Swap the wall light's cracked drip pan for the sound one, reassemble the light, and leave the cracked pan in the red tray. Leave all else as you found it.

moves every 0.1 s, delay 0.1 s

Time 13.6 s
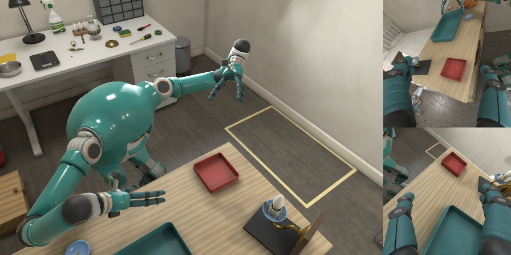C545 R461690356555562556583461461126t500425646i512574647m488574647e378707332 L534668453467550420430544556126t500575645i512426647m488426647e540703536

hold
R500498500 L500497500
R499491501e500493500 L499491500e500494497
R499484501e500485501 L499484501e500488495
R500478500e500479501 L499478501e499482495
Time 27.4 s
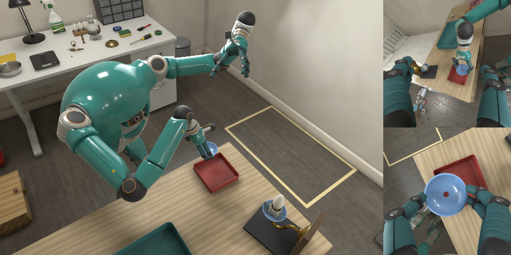C545 R518713421542591508518500402072t500452645i512543646m488540646e453690361 L534639453468550420430544556126t500575645i512426647m488426647e538676532

hold
B500501499
B500504496
B501507493
B501510490
B501513488
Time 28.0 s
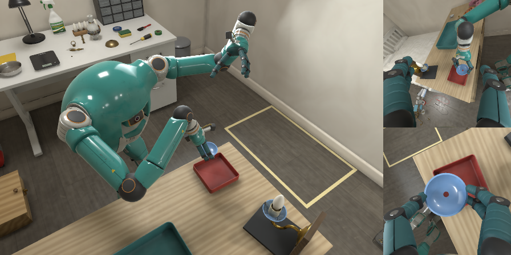C545 R519713421542591507516500401072t500452645i512543646m488540646e453690362 L535639452466550420430544557126t500575645i512426647m488426647e541676532

B501515485
B502517483
B502520480
B502522478
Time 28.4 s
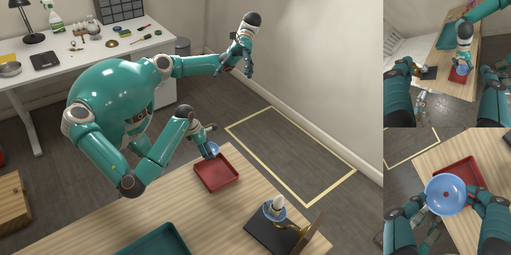C545 R520713421542591505511500401072t500452645i512543646m488540646e452690366 L538639452463550422433544560126t500575645i512426647m488426647e549676531

B502525475
B503527473
B503529471
B503530470
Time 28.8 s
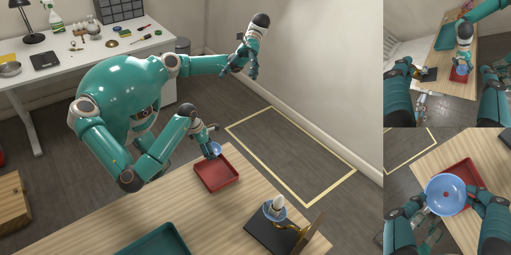C545 R523713421542591502503500400072t500452645i512543646m488540646e450690372 L544639450456550425438544565126t500575645i512426647m488426647e560676528

B504532468
B504534466
B504535465
B504536464
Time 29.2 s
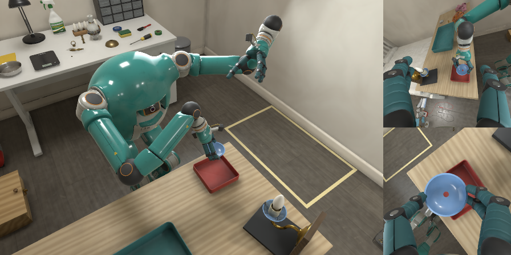C545 R527713420542591497493500400072t500452645i512543646m488540646e449690379 L550639448449550430445544571126t500575645i512426647m488426647e575676523

B504537463
B504538462
B504539462
B504539462
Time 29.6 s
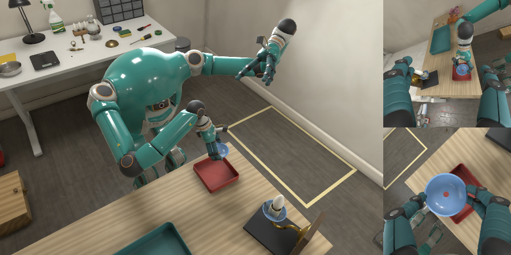C545 R531713420542591492482500402072t500452645i512543646m488540646e449690388 L557639444441550436454544577126t500575645i512426647m488426647e591676516

B505539461
B505539461
B504538461
B504538462
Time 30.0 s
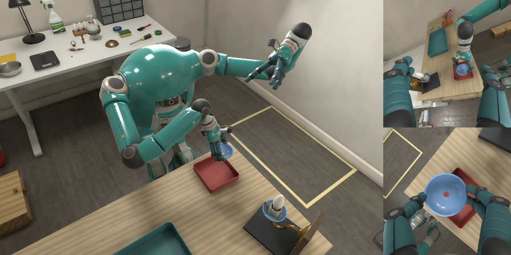C545 R535713418540591487470500405072t500452645i512543646m488540646e450690397 L564639439434550444463544582126t500575645i512426647m488426647e606676507

B504537463
B504537464
B504536465
B504534465
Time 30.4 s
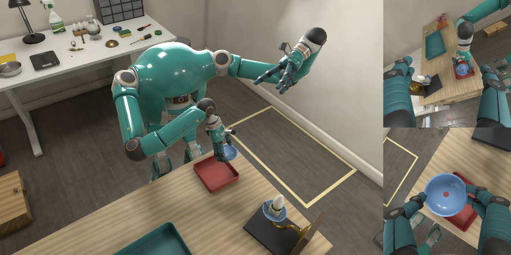C545 R539713417539591483460500409072t500452645i512543646m488540646e452690405 L570639434428550452473544586126t500575645i512426647m488426647e619676497

B504532467
B504531469
B503530471
B502528472
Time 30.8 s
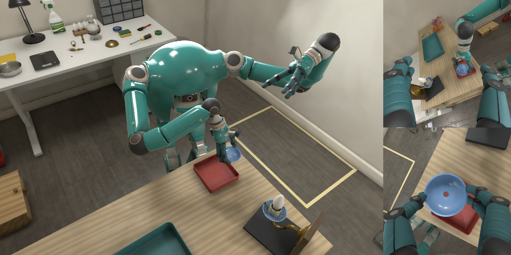C545 R542713415537591479451500413072t500452645i512543646m488540646e454690411 L574639429424550459482544588126t500575645i512426647m488426647e629676487

B502526474
B503523477
B502521479
B502519481
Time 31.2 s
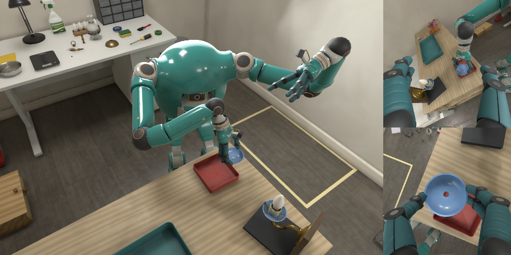C545 R544713413535591476444500417072t500452645i512543646m488540646e456690416 L578639425421550465488544589126t500575645i512426647m488426647e637676479

B502516484
B501513487
B501511489
B501508492
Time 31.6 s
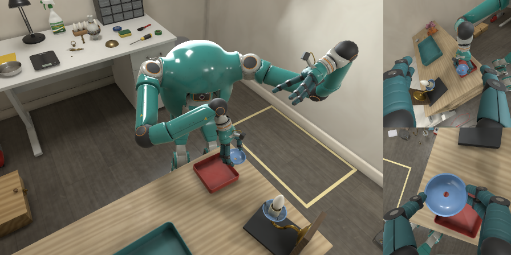C545 R545713412534591475440500420072t500452645i512543646m488540646e458690419 L580639422419550469493544589126t500575645i512426647m488426647e641676473

B500505495
hold
hold
B500501499
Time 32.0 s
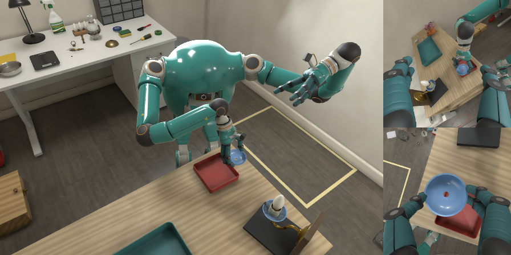C545 R546713412534591474439500421072t500452645i512543646m488540646e458690420 L580639422419550470494544590126t500575645i512426647m488426647e641676472

B500503498
B501504497
B501504496
B500504495
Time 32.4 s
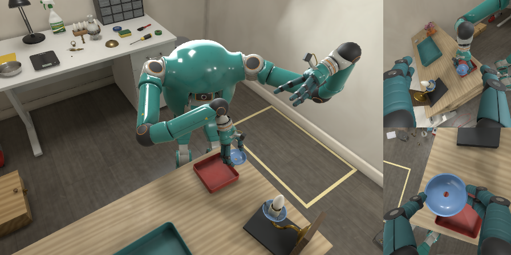C545 R546713412533591474439500421072t500452645i512543646m488540646e458690420 L581639421418550470494544590126t500575645i512426647m488426647e642676471

B500505494
B501506494
B501507493
B500508493
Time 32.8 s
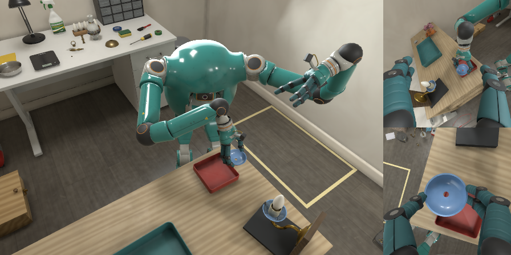C545 R546713411533591473437500422072t500452645i512543646m488540646e459690421 L581639420418550472496544590126t500575645i512426647m488426647e644676469

B500509492
B501509491
B501509490
B501509490
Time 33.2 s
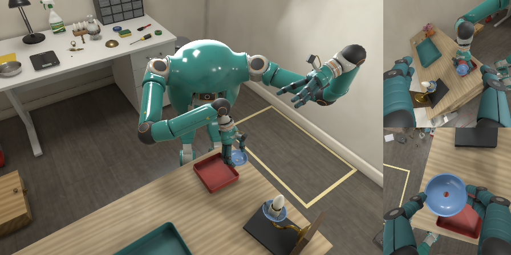C545 R547713411532591473435500424072t500452645i512543646m488540646e460690423 L582639419417550474498544590126t500575645i512426647m488426647e646676466

B501510490
B501511490
B501511490
B501510490
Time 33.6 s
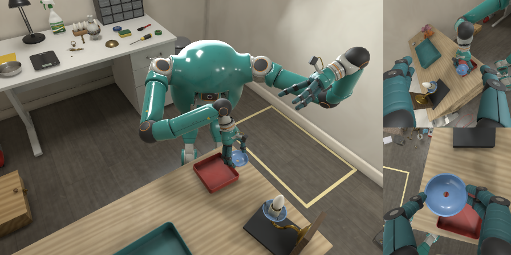C545 R548713410531591472433500426072t500452645i512543646m488540646e461690425 L583639417417550477501544590126t500575645i512426647m488426647e649676462

B501510490
B501510489
B501510489
B501510490
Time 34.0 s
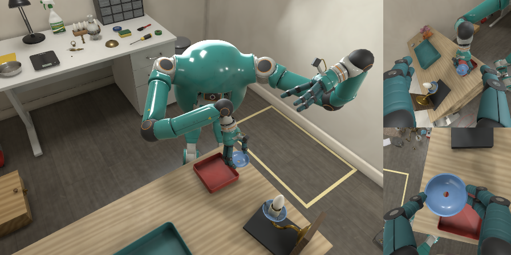C545 R548713409530591471430500428072t500452645i512543646m488540646e462690427 L584639415416550479504544590126t500575645i512426647m488426647e651676457

B501510491
B500510491
B500509491
B501508491
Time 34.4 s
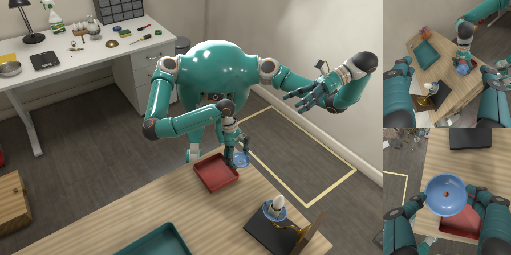C545 R549713408530591470428500430072t500452645i512543646m488540646e464690429 L585639413415550482507544590126t500575645i512426647m488426647e653676454

B501508492
B501507493
B501507494
B500506494
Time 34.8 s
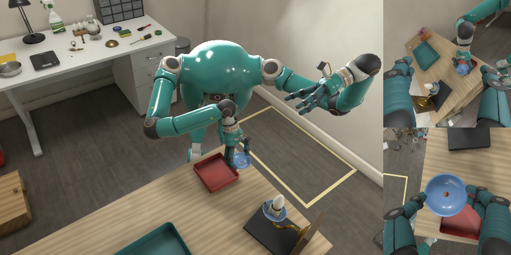C545 R550713407529591469427500432072t500452645i512543646m488540646e465690430 L585639411415550484509544589126t500575645i512426647m488426647e654676451

B500505495
B500504496
B500503497
B500502498
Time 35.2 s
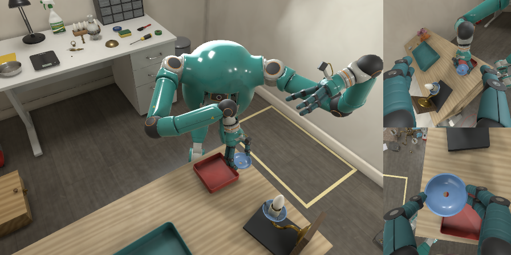C545 R550713407528591469426500433072t500452645i512543646m488540646e465690431 L586639410415550485510544589126t500575645i512426647m488426647e655676449

hold
hold
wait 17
B499503497
B497509492
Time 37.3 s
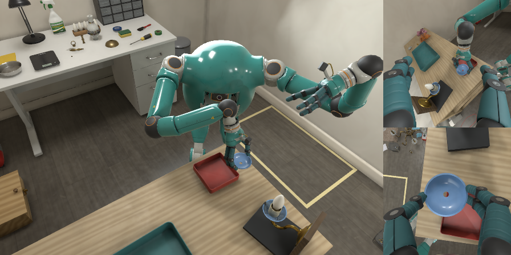C545 R550713407528591469426500433072t500452645i512543646m488540646e465690431 L586639410415550485510544589126t500575645i512426647m488426647e656676449

B496515486
B495521481
B493525477
B492529474
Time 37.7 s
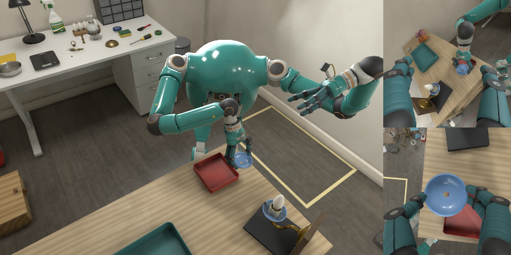C545 R552713408527591467422500437072t500452645i512543646m488540646e469690437 L587639410414550489515544589126t500575645i512426647m488426647e660676444

B492532471
B491534469
B491535469
B491535469
